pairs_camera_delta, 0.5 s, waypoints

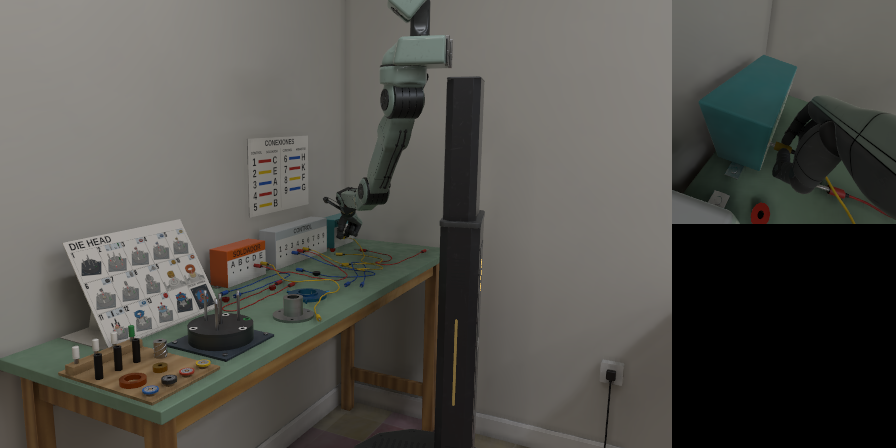R 31 68 2730, -28 90 35, 55 -15 82, 0, tips 23 42 128, 25 67 131, 8 53 76, -13 52 68. Base. Camera 586, 0 -98 -18

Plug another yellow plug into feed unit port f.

position x=-4 y=+0 z=+2 grip=+1 thumb thumb_x=+4 thumb_y=+27 thumb_z=-15 index index_x=+6 index_y=-24 index_z=-16 middle middle_x=+0 middle_y=+1 middle_z=+0 ring ring_x=-1 ring_y=-1 ring_z=+0 | base forward=+0 left=+0 turn_left=+0.0
